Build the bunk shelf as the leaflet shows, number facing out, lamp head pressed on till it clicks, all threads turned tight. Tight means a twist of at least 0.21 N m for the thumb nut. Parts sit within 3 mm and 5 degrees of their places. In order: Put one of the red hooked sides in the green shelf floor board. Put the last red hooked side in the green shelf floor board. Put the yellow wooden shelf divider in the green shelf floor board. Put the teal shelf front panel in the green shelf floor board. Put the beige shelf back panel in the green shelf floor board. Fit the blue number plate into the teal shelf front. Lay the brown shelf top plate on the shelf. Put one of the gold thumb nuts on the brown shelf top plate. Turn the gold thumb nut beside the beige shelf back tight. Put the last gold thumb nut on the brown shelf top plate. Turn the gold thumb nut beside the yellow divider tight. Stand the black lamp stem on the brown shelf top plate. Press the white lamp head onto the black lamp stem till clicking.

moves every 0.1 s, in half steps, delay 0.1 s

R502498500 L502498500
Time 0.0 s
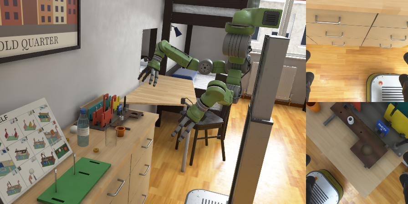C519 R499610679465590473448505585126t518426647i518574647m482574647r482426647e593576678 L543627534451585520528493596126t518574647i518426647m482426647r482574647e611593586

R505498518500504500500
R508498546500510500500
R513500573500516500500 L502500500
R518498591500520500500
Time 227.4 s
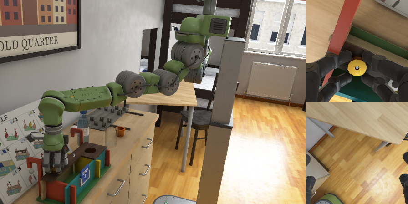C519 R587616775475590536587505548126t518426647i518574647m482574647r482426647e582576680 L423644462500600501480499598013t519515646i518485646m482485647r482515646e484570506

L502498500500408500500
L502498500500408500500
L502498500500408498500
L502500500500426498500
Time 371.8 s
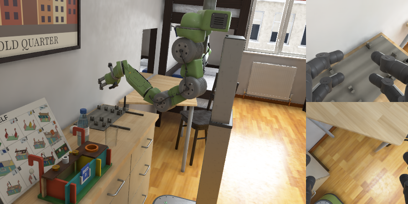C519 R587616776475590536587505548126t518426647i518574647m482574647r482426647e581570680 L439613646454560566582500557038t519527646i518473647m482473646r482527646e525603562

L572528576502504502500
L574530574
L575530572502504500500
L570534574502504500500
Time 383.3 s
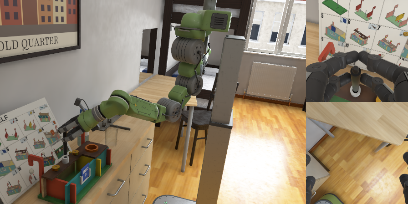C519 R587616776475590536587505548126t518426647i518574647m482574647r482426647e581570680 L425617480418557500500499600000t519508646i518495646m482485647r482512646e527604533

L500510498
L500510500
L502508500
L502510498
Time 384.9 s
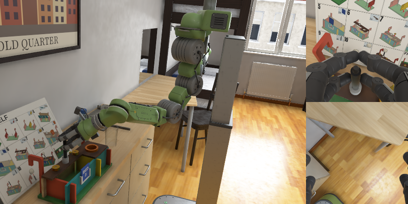C519 R587616776475590536587505548126t518426647i518574647m482574647r482426647e581570680 L425626480418557500500499600000t519508646i518495646m482485647r482512646e528606534

hold
hold
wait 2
L500502500
hold
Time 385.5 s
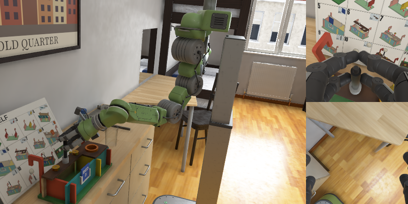C519 R587616776475590536587505548126t518426647i518574647m482574647r482426647e581570680 L425626480418557500500499600000t519508646i518495646m482485647r482512646e528606534

hold
hold
Lt500500499i500501499m500503498r500497499
Lt500507500i500492500m500498499r500503500
Lt500514501i500483501m500493500r500510501
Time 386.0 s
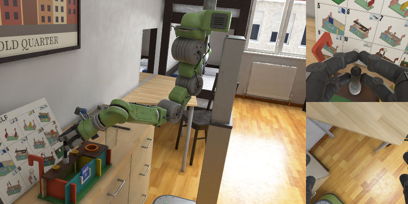C519 R587616776475590536587505548126t518426647i518574647m482574647r482426647e581570680 L425626481418557500500499600000t519509646i518495646m482485646r482512646e528606535

Lt500515501i500481501m500491501r500512501
hold
Lr500505500
Lt500501500
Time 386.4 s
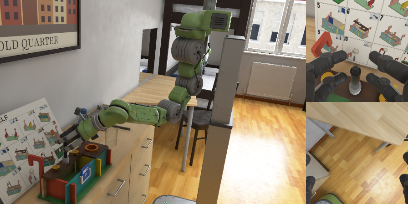C519 R587616776475590536587505548126t518426647i518574647m482574647r482426647e581570680 L425627481418557500500499600033t519525647i518476647m482476647r482523647e528606535

hold
L508492498t500499500i500501500
L522478497i500501500
L532468498
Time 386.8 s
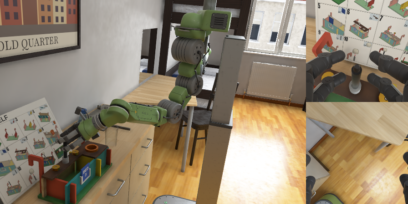C519 R587616776475590536587505548126t518426647i518574647m482574647r482426647e581570680 L427625480418557500500499600032t519524647i518476647m482476647r482524647e529606535

L532468500
L524478499
hold
L502498498
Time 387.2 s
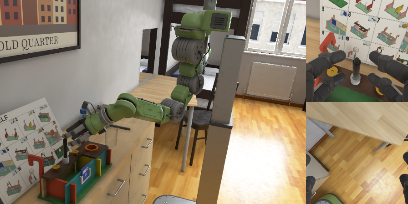C519 R587616776475590536587505548126t518426647i518574647m482574647r482426647e581570680 L432620480418557500500500600032t519524647i518476647m482476647r482524647e531605536

hold
hold
hold
hold
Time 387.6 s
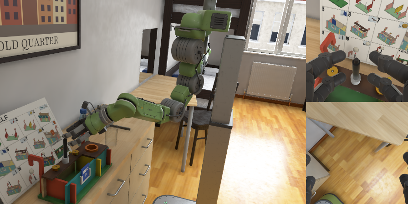C519 R587616776475590536587505548126t518426647i518574647m482574647r482426647e581570680 L431620480418557500500499600032t519524647i518476647m482476647r482524647e531605536

hold
L500474502t500505500i500495500m500495500r500505500
L496448508500500498500t500511500i500489500m500489500r500511500
L481434529500502494500t500515500i500484500m500485500r500515500
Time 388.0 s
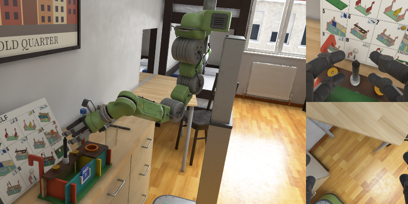C519 R587616776475590536587505548126t518426647i518574647m482574647r482426647e581570680 L431616481418557500500500600037t519527647i518474647m482474647r482527647e531605536

L465434552501504488500t500512500m500488500r500512500
L454450574499506486500
L448472588499508484500
L445490593499508484500
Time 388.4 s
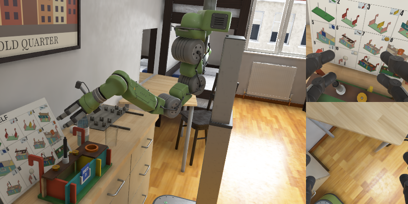C519 R587616776475590536587505548126t518426647i518574647m482574647r482426647e581570680 L422604496424565503504500600064t519541647i518460647m482460647r482540647e524598535

L447498596501506484500
L453508596501506484500e465492516
L459516598499506484500e467494518
L463522598499506484500e471492523
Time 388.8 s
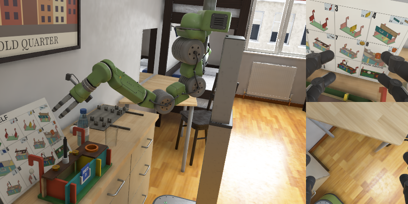C519 R587617776475590536587505548126t518426647i518574647m482574647r482426647e581570680 L413606515432573505507500600065t519541647i518460647m482460647r482540647e518596538

L467528599499508484500e473492525
L471536597499508486500e473494525
L473540595499506486500e473496527
L477542595499506484500e473494527
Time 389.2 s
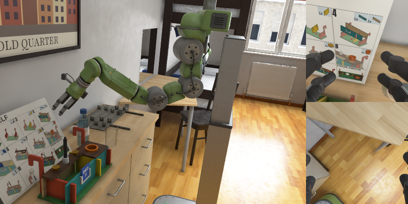C519 R587616776475590536587505548126t518426647i518574647m482574647r482426647e581570680 L405614539442581507513500599065t519541647i518460647m482460647r482540647e510594545

L479546593499506484500e471496529
L483550593499506486500e473496529
L488556592499506486500e474496531
L490558590499508484500e472496531
